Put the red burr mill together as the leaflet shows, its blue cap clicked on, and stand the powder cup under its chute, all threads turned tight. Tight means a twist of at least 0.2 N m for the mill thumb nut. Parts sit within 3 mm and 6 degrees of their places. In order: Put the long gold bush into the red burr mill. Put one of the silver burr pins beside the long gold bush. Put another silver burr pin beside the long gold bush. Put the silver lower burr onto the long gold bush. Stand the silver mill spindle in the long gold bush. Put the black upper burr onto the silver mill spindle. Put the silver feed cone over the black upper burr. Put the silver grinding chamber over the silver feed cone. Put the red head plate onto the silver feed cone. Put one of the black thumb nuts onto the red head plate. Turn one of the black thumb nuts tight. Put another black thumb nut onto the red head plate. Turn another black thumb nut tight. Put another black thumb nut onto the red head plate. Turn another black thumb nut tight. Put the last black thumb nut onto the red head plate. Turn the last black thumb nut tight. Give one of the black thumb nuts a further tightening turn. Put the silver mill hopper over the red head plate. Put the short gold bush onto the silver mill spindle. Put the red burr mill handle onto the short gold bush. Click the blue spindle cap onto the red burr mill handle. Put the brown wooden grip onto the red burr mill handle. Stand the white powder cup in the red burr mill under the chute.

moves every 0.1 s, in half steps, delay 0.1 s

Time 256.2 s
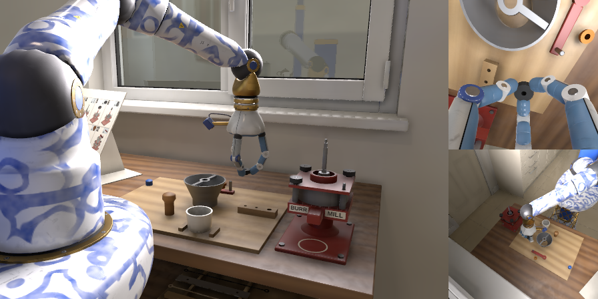C513 R515559467501600502541498591018t500484646i516508646m485509645e447467432

R519438412498426500500e512428451
R527440414496426500500e520434448
R535442415496426500500e528440446
R542446418498426500500e534448445
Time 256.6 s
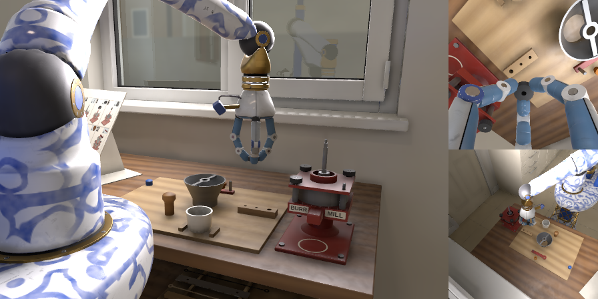C513 R520547448500600501488499599018t500484646i516508646m485509645e451452420

R552448420498426500500e540456447
R560452423498426500500e546466452
R571456428498426500500e553476458
R577464436498428498500e556488468
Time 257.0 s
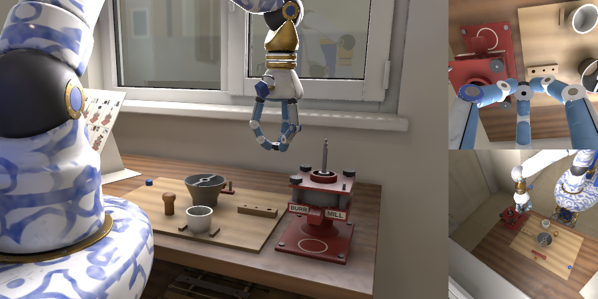C513 R535536429500600501432499573018t500484646i516508646m485509645e461443409

R584472443498430498500e562500475
R590482447500436500500e569510483
R591504457500450500500
R580526470500466498500m518487489
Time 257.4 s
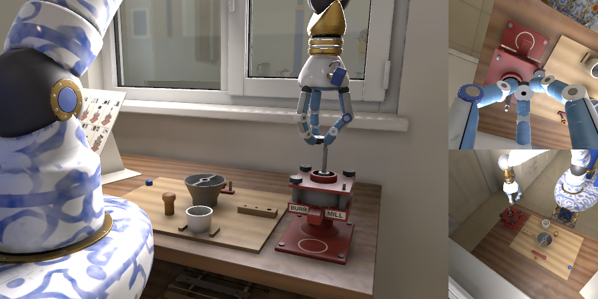C513 R551533420500600500409500541018t500484646i516508646m485509645e476446406

R553550482500482498500
R525566492
R508562499
R502548500e509518513
